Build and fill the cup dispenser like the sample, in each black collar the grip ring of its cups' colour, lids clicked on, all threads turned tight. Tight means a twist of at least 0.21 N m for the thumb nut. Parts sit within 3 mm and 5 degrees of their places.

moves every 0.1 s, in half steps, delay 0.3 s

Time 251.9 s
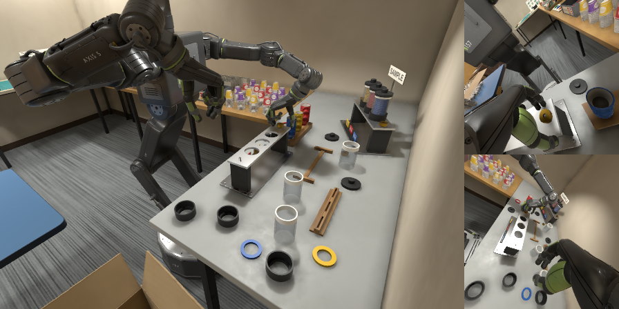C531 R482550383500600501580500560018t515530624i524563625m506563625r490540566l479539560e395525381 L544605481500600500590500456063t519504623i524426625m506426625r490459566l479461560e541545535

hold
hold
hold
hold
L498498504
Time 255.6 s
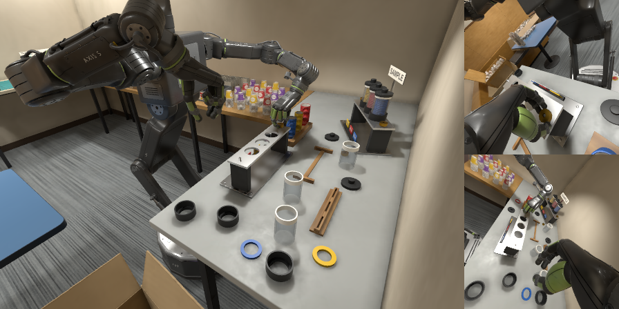C531 R481550383500600501580500560018t515530624i524563625m506563625r490540566l479539560e394526381 L544605481499600500590501543024t515473624i523433625m506435626r490459566l479461560e543547558

Lr500500497l501500498
Lt503473490l500500498
L500498503500504500500r500500497l500500498
L500498503500520500500
L500498503499538498500r500499497l500499498
L498498501499546498500e499494454
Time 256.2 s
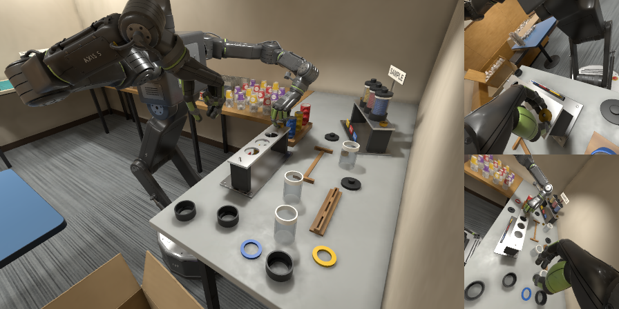C531 R481550383500600501580500560018t515530624i524563625m506563625r490540566l479539560e394526381 L544605481499600500591501542021t515471624i523434625m505436625r490460561l479461555e543547557

L497498503500548500500t501471488i498517494r500499498l500499498
L498498504500548500500t500468486i498519493m501514493r500499498l500499498
L497498505500548500500t498464483i498521492m501515492
L498498507502550499500t496464483i498523492l500499499
L498498510502550499500t493464483m500514493r499499499e493490457
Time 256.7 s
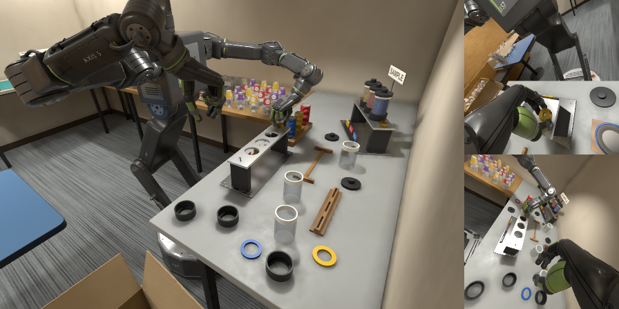C531 R481550383500600501580500560018t515530624i524563625m506563625r490540566l479539560e394525381 L544605480499600499600501503019t522470624i523433625m505438624r490459557l478459552e543546546

L499498511502550499500t490464483i497523491m500513493
L499496511502548499500t487465483m500511494
L500496510502530499500t485465483i496524491m501510494
L500496513503512500500
Lt491466483i496526490r500499500
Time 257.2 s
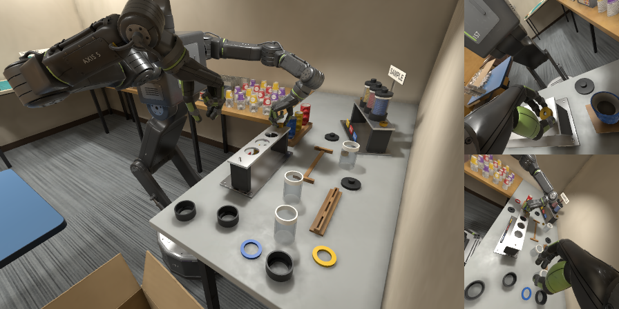C531 R481550383500600501580500560018t515530624i524563625m506563625r490540566l479539560e394526381 L544605480499600499593500464017t527469623i525432626m504442623r490458556l478458551e542545538

hold
Lt507479492i497521493m500507497
Lt506506504i499503500m500503500r500501500
Lt505519508i500491502m499499501
Lt505521507i500489501m499497500
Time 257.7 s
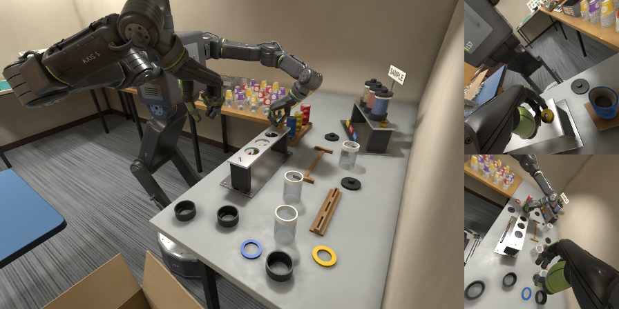C531 R480550383500600500580500560018t515530624i524563625m506563625r490540566l479539560e394525381 L542604481499600500589501455000t505448614i524439624m505443622r490457556l478458551e541545535

L511502504500498497500t505522507i501489501m499495500
Lt510532508i500491500m500488501r500501504l501502502
Lt512538509i500496500m501488502l501503503
Lt516538506m502490501r500501507l501502506
Lt510518502i500501500r500501505
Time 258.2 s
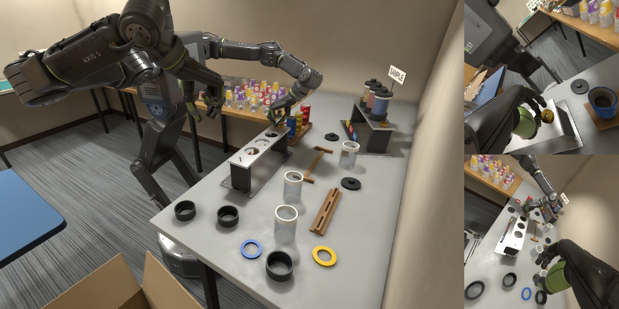C531 R481550383500600501580500560018t515530624i524563625m506563625r490540566l479539560e395525381 L543604480499600500589501455004t504453616i524428626m504439623r490458556l478458551e541545535

Lt501497500r500501504l500500503
L494496502t496489500r500500502l500500502
Lt496489500r500500502l500500502
hold
hold
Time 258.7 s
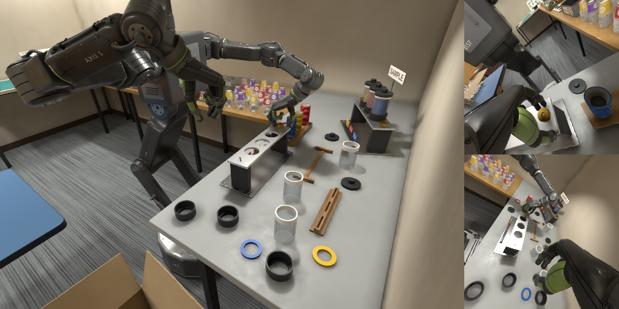C531 R481550383500600501580500560018t515530624i524563625m506563625r490540566l479539560e394526381 L544605481500600500590501456045t517486625i524426626m506427625r490460564l478461558e541545535

Lm500499501
hold
hold
hold
hold
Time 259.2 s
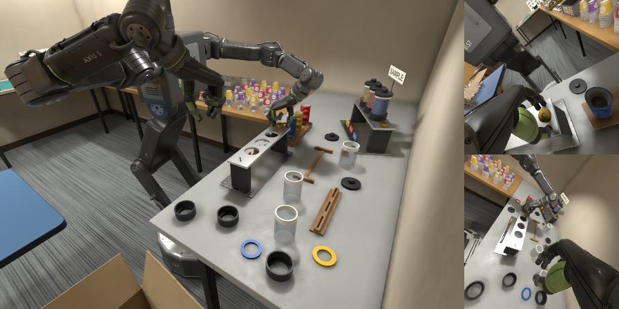C531 R481550383500600501580500560018t515530624i524563625m506563625r490540566l479539560e394525381 L544605481500600500590500456040t515481625i524426626m506426626r490460566l478461559e541545535

hold
L500498503500490500500
L500498503500478500500
L498498504500472500500
L497498503500474500500
L498498501500474500500
L500498503500470500500e504500520
